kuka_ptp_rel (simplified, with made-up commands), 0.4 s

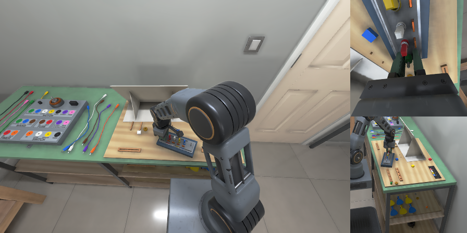R joints -37 23 115 0 42 -33, 384 244 60, 0 -1 -100, -94 33 0, 21. Torso joints 437. Base. Head 2 50. Camera 17 170 661, 64 2 -77, 4 -100 0

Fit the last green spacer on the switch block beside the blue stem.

PTP_REL {A1 0.22, A2 -2.36, A3 -0.27, A4 0.01, A5 2.62, A6 -0.24}
